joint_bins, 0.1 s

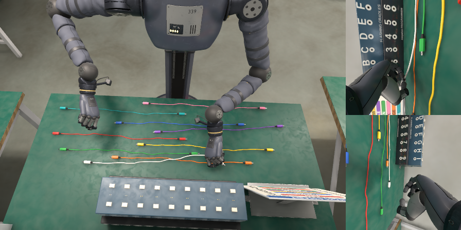R joints -46 61 10 133 0 -40 6, 391 -396 934, 43 -54 -72, 78 63 0, 9, tips 17 29 106, 18 64 107, 6 43 74, -10 40 66, -21 39 60. L joints 10 26 -46 105 -23 -65 9, 506 178 833, 38 57 -73, -83 56 1, 2, tips 18 -35 106, 21 -58 108, 6 -46 62, -10 -43 55, -22 -42 50. Torso joints 786. Base. Camera 791 -37 1760, -49 1 -87, -2 100 2

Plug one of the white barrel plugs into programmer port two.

128 128 128 128 128 128 128 25 128 128 128 128 128 128 128 128 128 128 128 128 128 128 128 129 137 126 134 139 138 120 0 129 126 127 129 130 127 128 128 128 128 128 128 128 128 128 128 128 128 128
